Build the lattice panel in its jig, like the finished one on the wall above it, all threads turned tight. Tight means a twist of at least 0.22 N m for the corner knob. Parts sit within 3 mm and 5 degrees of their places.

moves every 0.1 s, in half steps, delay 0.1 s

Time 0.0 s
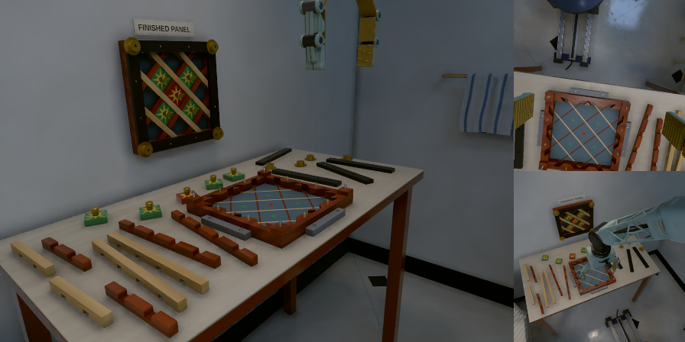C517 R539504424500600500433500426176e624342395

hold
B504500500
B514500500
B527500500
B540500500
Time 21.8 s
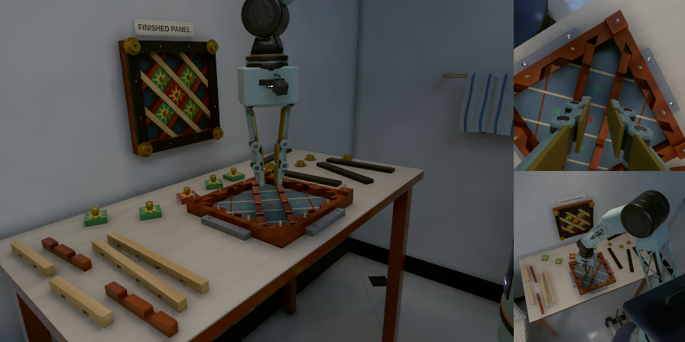C517 R504562449500600501402500480028e573383429

R442502407497478501500
R442502407497478503500
R440502407497478503500
R442502407496478500500
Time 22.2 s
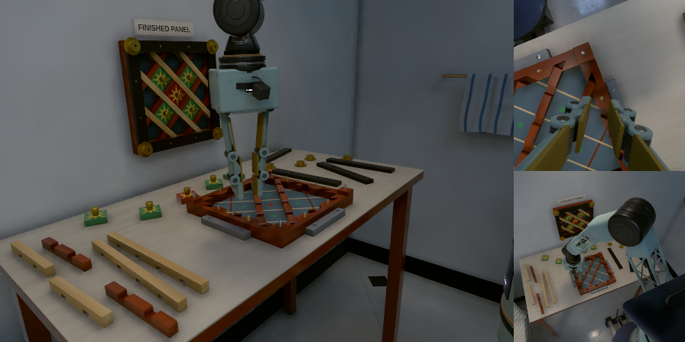C517 R492562430500600502406501465028e566386419

R442500407496478500500
R441500409497478503500
R441502409497478503500
R441502409497478503500
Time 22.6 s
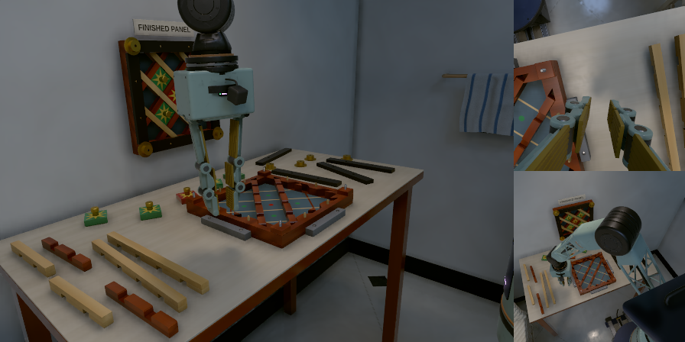C517 R480562411501600502413502451028e559390409

R441502409497478503500
R442502407497478503500
R442502407497478501500
R441502409497478501500
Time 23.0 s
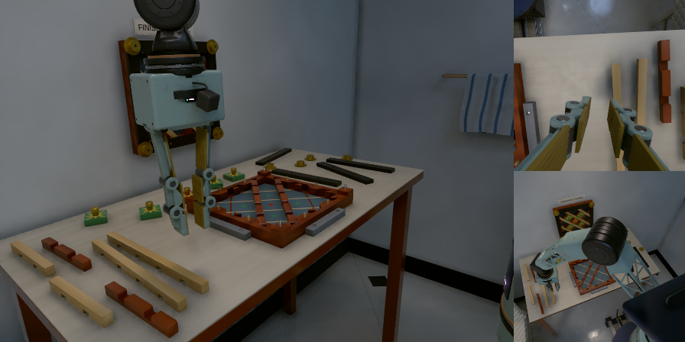C517 R469562395501600501421501439028e553395398

R441502409497478503500
R444506413497478503500
R447512416497480503500
R463526440497486503500
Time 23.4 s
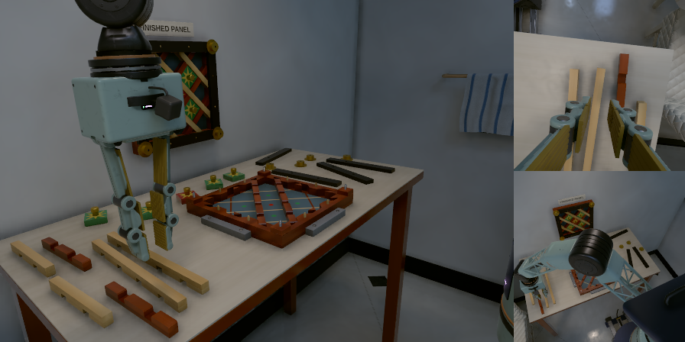C517 R456563374501600501433502426028e546402388

R477532466497492503500
R492526488
hold
hold
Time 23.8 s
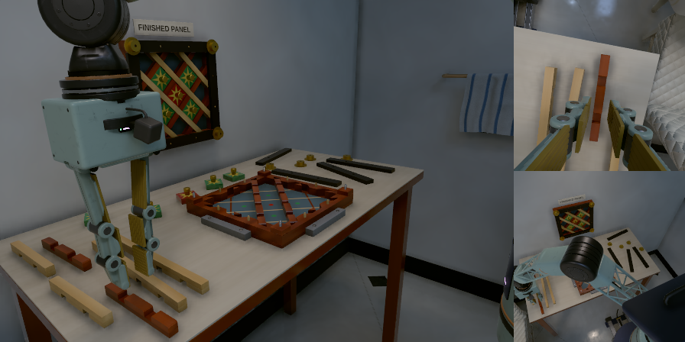C517 R451568367501600501437501423028e540408383

hold
R500520500
R500538500
R500552500
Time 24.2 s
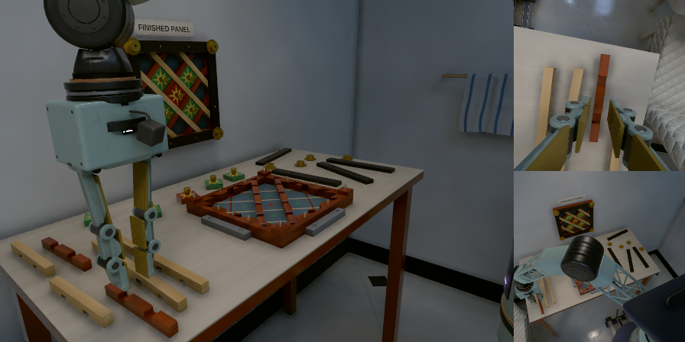C517 R451570367500600500437500423028e540408383

R500550500
R500544500
R500536500
R500518500
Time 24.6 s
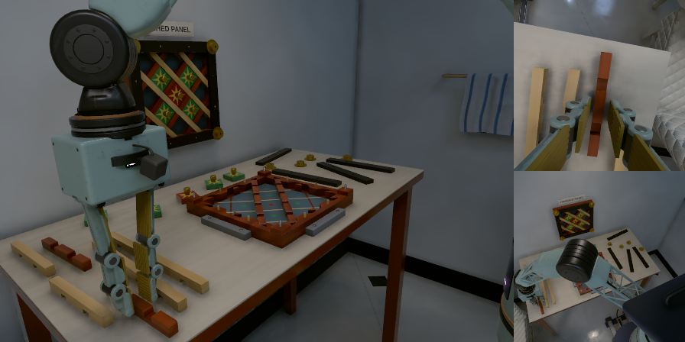C517 R451579367500600500437500423028e535413383

hold
R500498500
R500500500500500500472
hold
hold
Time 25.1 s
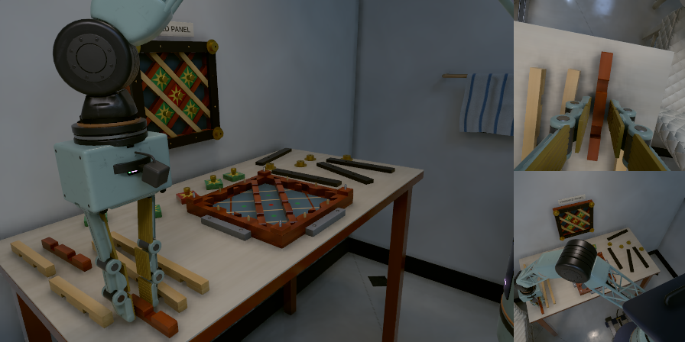C517 R451582367500600500437500423028e534415382

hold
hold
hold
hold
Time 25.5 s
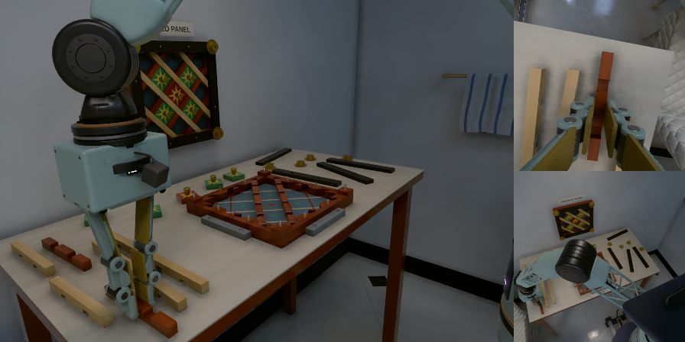C517 R451582367500600500437500423015e534415382

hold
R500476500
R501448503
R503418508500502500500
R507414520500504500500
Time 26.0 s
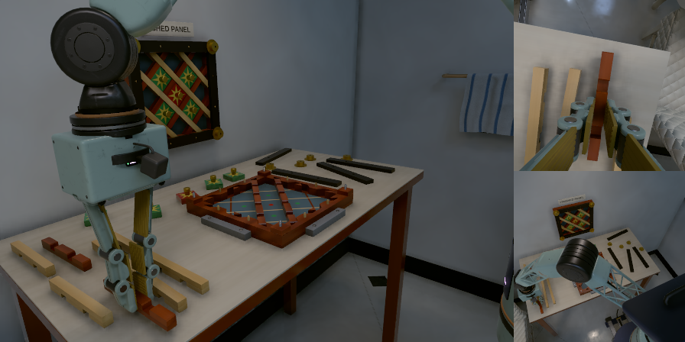C517 R451579367500600500437500423015e537412383

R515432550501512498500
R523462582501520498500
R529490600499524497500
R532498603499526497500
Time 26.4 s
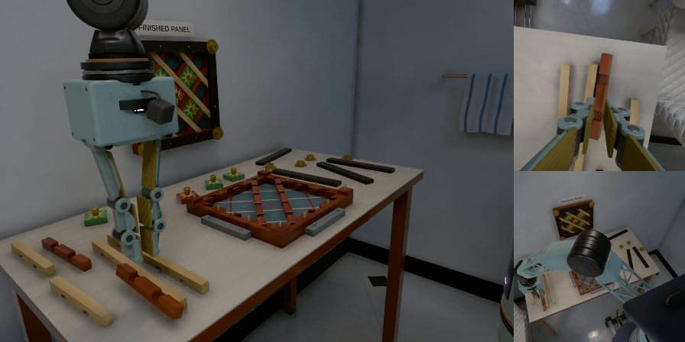C517 R453563374499600500432499427015e545403389

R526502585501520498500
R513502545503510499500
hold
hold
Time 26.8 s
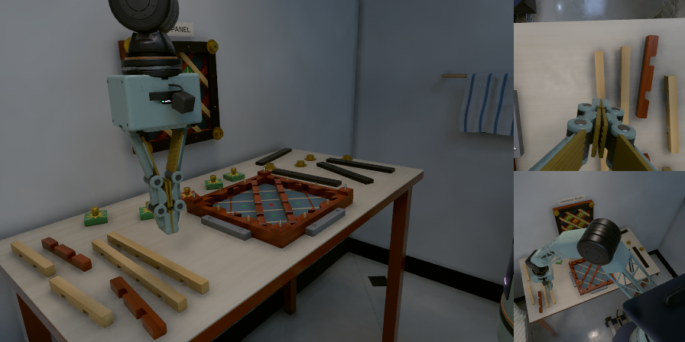C517 R459563394499600498421498438000e548399399

R493506480500498500530
R485510459
R479516439500498500500
R475518431503496499500
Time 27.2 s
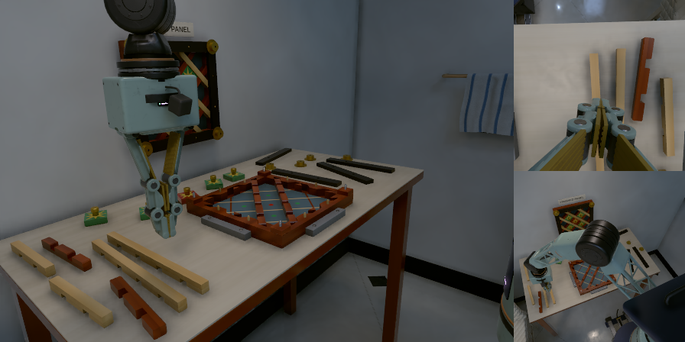C517 R458564389499600498422498438002e546400397

R474520428
R475520431500496500500
R479516439500496500500
R484512452
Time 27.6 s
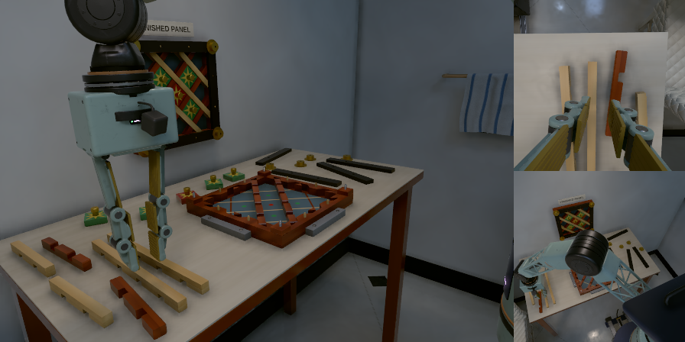C517 R453567377500600500423500436030e541406388

R491506475
R497502492
hold
hold
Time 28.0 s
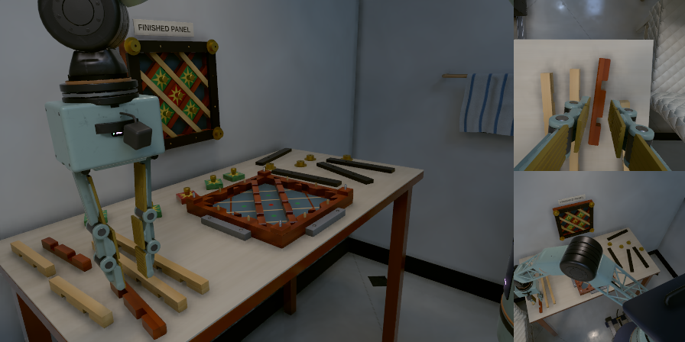C517 R450569368501600501424501435030e539409384

R500516500
R500532500499498502500
R500544500
R500542500
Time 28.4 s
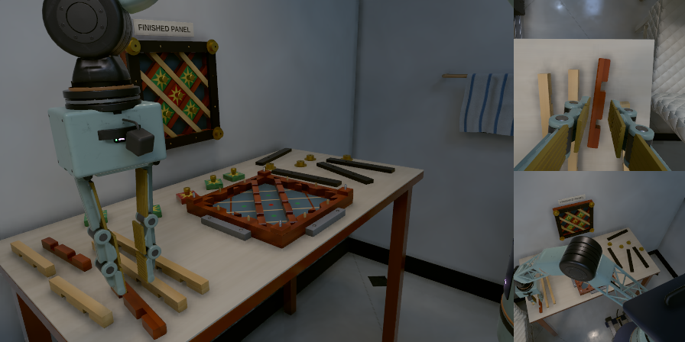C517 R450573368500600500424500435030e538410384

R500538500
R500532500
R502516501
hold
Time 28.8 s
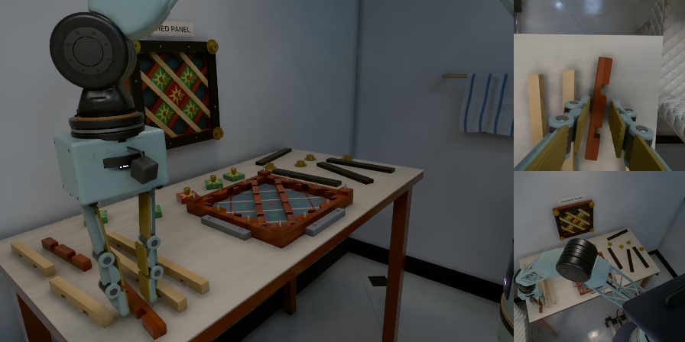C517 R450580368500600500424500435030e534414383

hold
R498500499500500500470
hold
hold
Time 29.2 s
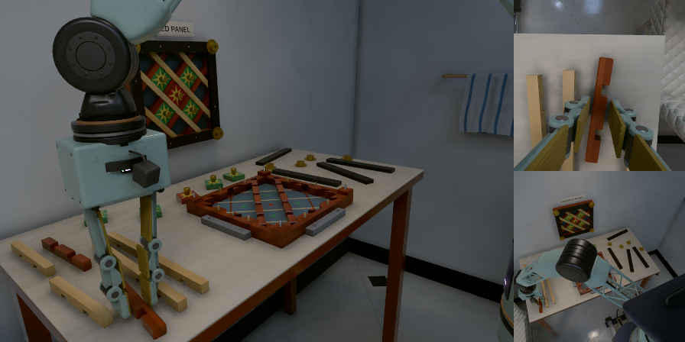C517 R450581368500600500424500435028e534414383

hold
hold
hold
R500474500
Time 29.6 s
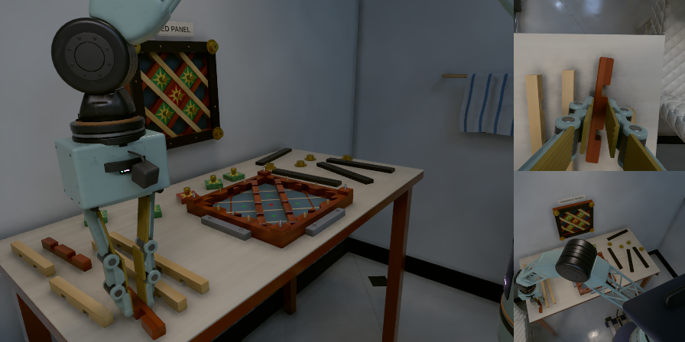C517 R450581368500600500424500435019e534415383

R505452504
R521442527500502500500
R539460552
R553476573498504499500
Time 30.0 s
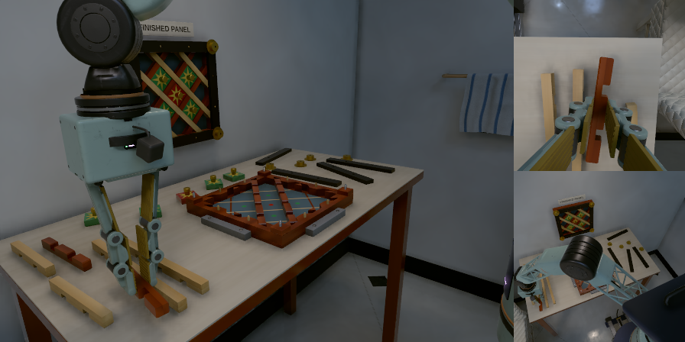C517 R453573372499600500424499435019e539409385

R560492583
R562500588502504496500
R562502588502504496500
R563506586
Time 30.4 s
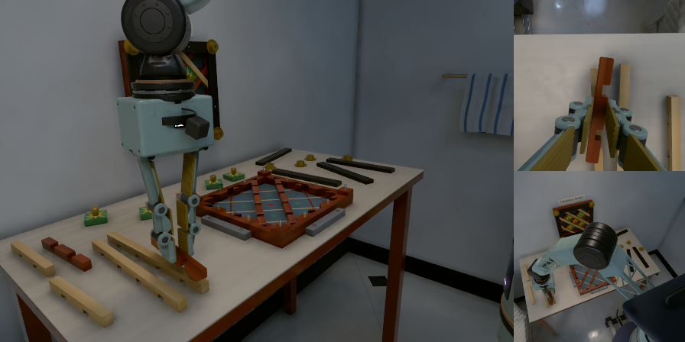C517 R465571389498600499422498437019e546401395

R559514580503502497500
R541534552503502497500
R518550525
R504548506
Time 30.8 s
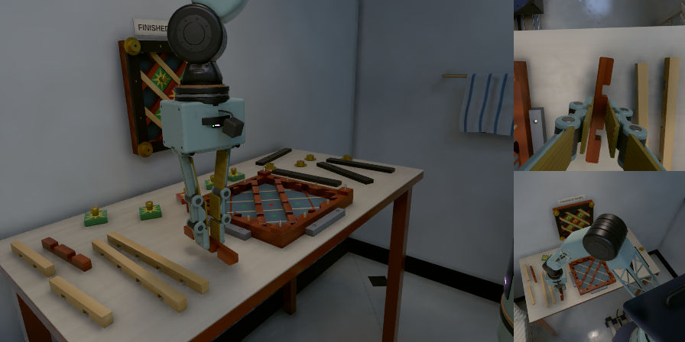C517 R475574402498600498421498438019e550397404

R500532500503500499517
R498514499
hold
hold
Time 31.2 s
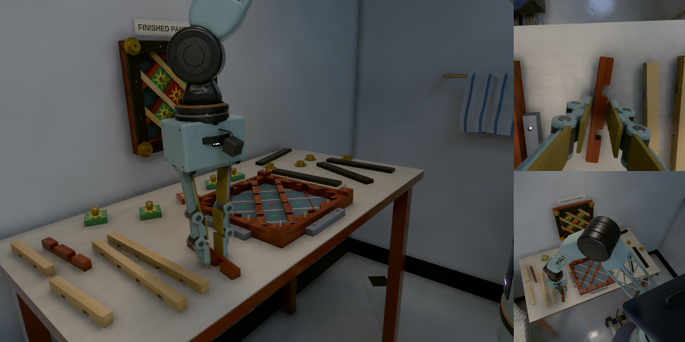C517 R476581403500600500421500438032e545401403

hold
hold
R500484500
R498470499
R490468498
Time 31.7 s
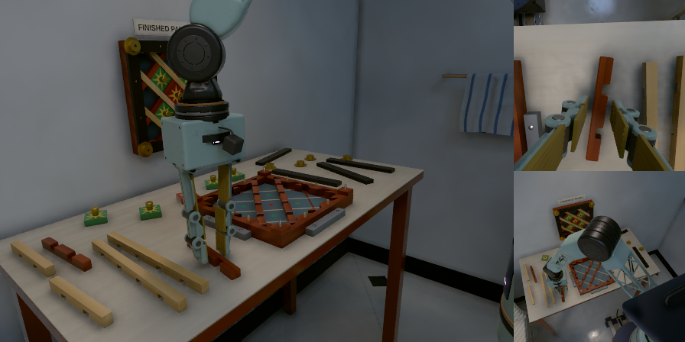C517 R476579403499600500421500438036e546401403

R480482496
R480502496
R486518496
R490524498
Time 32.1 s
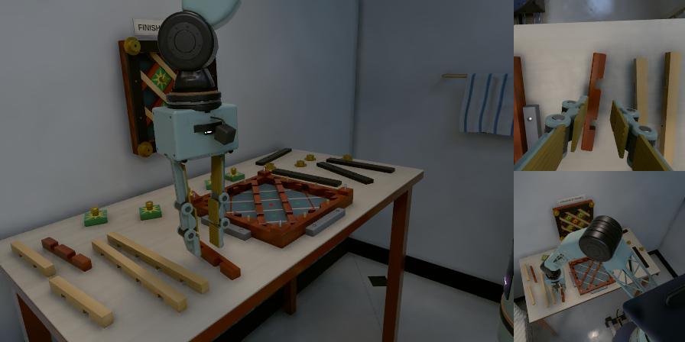C517 R473577402500600500421500438036e547400403

R496518498
hold
R502508501
R504508502
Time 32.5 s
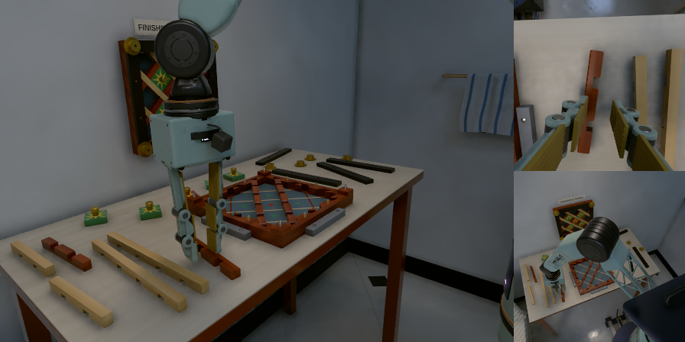C517 R472579402500600500421500438036e545402403

R507508505
R507508505
R507506505
R507506505
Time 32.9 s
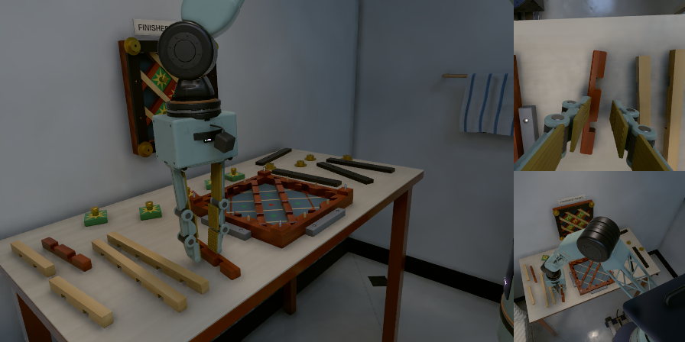C517 R473579403500600500421500438035e545401403

R508506506
R507506505
R507506505
R507508505
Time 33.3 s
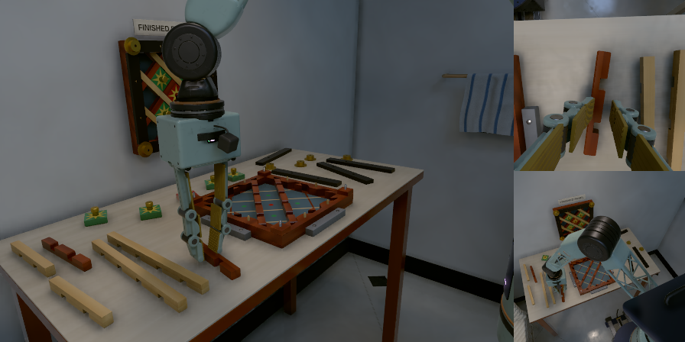C517 R474580403499600500421499438034e545401404

R507508505
R506508502
R506508502
R506506502
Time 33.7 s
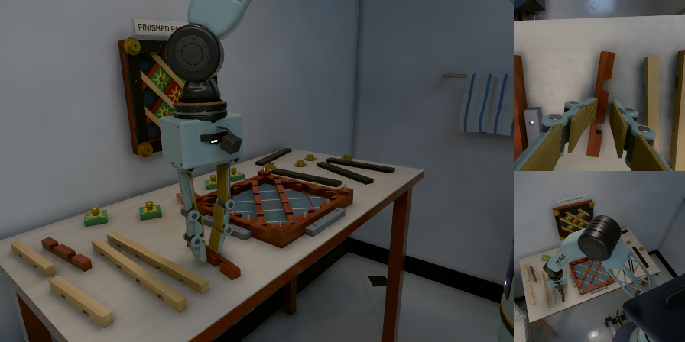C517 R475581404499600500421499438033e545401404

R505502504
R504486502
R502470501
R502454501
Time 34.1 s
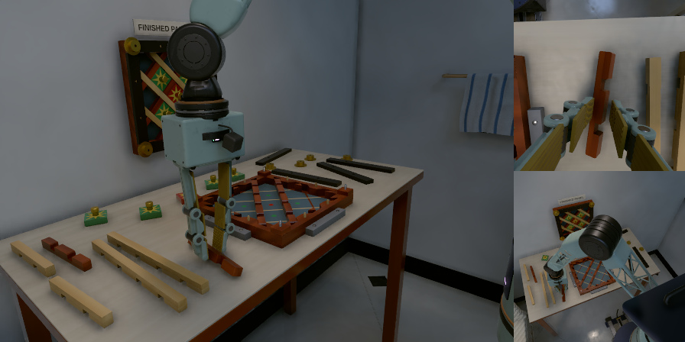C517 R476579405500600500421499438035e546400405

R501450503500500500492
R507456505
R508466506
R507482505
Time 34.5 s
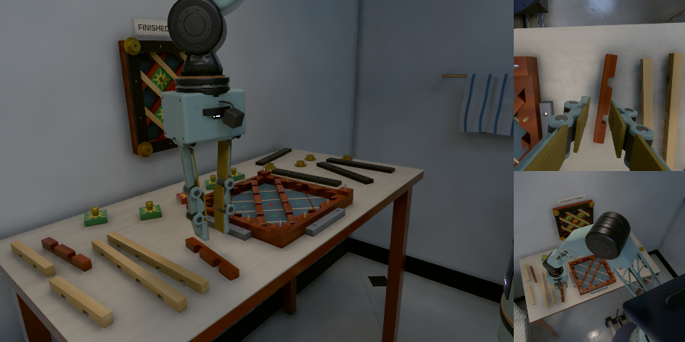C517 R476570405499600500421499438028e552395405

hold
hold
hold
hold
R500500500
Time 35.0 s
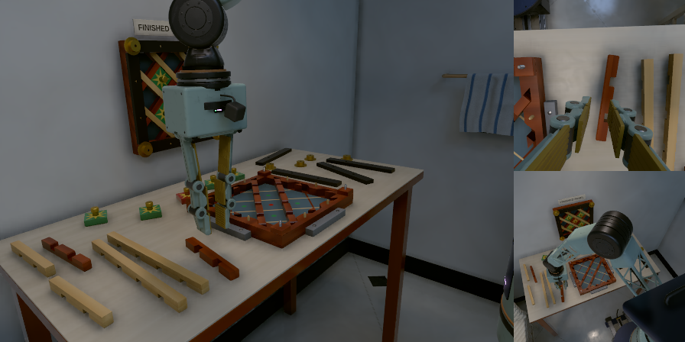C517 R477568406499600500421499438028e554394405

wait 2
R499500497497486497540
R496502494492470492540
R494504493490456487540
R491506492487446484540
